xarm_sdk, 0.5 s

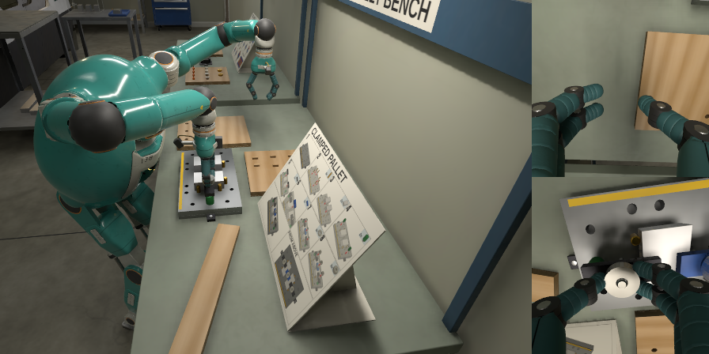R 396 -118 91, 0 0 -100, -38 93 0, 26, tips 0 -22 145, 12 21 146, -12 22 146. L 418 345 176, -1 0 -100, -90 -44 1, 36, tips 0 28 146, 12 -26 146, -12 -26 147. Base. Camera 769 -869 663, -21 80 -56, 96 28 3
right.set_servo_cartesian([396.4, -118.2, 90.7, 180.0, 0.2, -158.0])
right.set_gripper_position(174)
right.move_thumb(0.0, -21.7, 144.9)
right.move_index(11.5, 20.6, 146.0)
right.move_middle(-11.5, 21.9, 146.2)
left.set_servo_cartesian([418.1, 345.2, 175.6, 179.4, 0.2, -63.6])
left.set_gripper_position(243)
left.move_thumb(0.0, 27.6, 146.1)
left.move_index(11.5, -25.7, 146.3)
left.move_middle(-11.5, -25.6, 146.9)
base.move(0.0, 0.0, 0.0)

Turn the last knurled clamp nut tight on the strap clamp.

right.set_servo_cartesian([394.7, -117.8, 91.6, 179.9, 0.2, -224.7])
right.set_gripper_position(73)
right.move_thumb(0.0, -3.1, 137.5)
right.move_index(11.5, 7.1, 141.4)
right.move_middle(-11.5, 7.4, 141.5)
left.set_servo_cartesian([418.1, 344.9, 175.9, 179.5, 0.2, -63.6])
left.set_gripper_position(248)
left.move_thumb(0.0, 27.7, 146.0)
left.move_index(11.5, -25.8, 146.3)
left.move_middle(-11.5, -25.7, 146.9)
base.move(0.0, -0.1, 0.0)
